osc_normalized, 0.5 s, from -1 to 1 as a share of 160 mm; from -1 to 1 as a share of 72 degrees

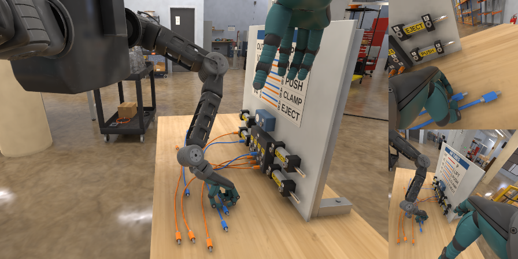R 511 -244 513, -17 7 -98, 39 92 0, 96, tips 15 -12 123, 21 106 124, 4 106 125, -13 107 122. L 426 33 7, 13 -25 -96, -89 -46 0, 9, tips 17 -30 106, 18 -64 108, 6 -43 74, -10 -40 66. Base. Camera 478 -629 575, -22 90 -38, 97 24 0

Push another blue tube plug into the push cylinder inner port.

[0.000, 0.000, 0.000, 0.000, 0.000, 0.000, -1.00, 0.000, 0.000, 0.000, 0.000, 0.000, 0.000, 0.000, 0.000, 0.000, 0.000, 0.000, 0.000, 0.001, -0.004, -0.049, 0.001, 0.002, 0.001, 0.91, 0.000, -0.027, 0.004, 0.001, 0.029, -0.004, 0.000, 0.000, 0.000, 0.000, 0.000, 0.000, 0.000, 0.000, 0.000]
